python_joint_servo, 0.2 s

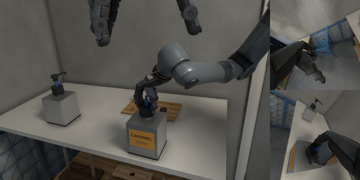R joints 10 27 -27 108 -10 -103 86, 525 -281 981, 2 0 -100, 50 -87 1, 51, tips 17 12 124, 27 80 126, 6 79 126, -14 42 56. L joints 68 52 -42 119 57 -100 68, 571 87 1291, 0 0 -100, -100 0 0, 96, tips 17 13 122, 29 -106 123, 6 -107 125, -18 -107 121. Torso joints 795. Base. Camera 620 357 1322, -8 -92 -39, -99 12 -6
right.servo_j([0.177, 0.463, -0.464, 1.892, -0.170, -1.803, 1.510])
right.gripper.move(0.051)
right.move_thumb(0.017, 0.012, 0.124)
right.move_index(0.027, 0.080, 0.126)
right.move_middle(0.006, 0.079, 0.126)
right.move_ring(-0.014, 0.042, 0.056)
left.servo_j([1.182, 0.911, -0.739, 2.079, 0.993, -1.753, 1.183])
left.gripper.move(0.096)
left.move_thumb(0.017, 0.013, 0.122)
left.move_index(0.029, -0.106, 0.123)
left.move_middle(0.006, -0.107, 0.125)
left.move_ring(-0.018, -0.107, 0.121)
torso.move(0.795)
base.move(0.000, 0.000, 0.000)

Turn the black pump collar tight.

right.servo_j([0.115, 0.564, -0.465, 1.983, -0.087, -1.633, 1.316])
right.gripper.move(0.056)
right.move_thumb(0.017, 0.008, 0.124)
right.move_index(0.027, 0.082, 0.126)
right.move_middle(0.006, 0.081, 0.126)
right.move_ring(-0.013, 0.042, 0.056)
base.move(0.000, 0.000, -0.001)
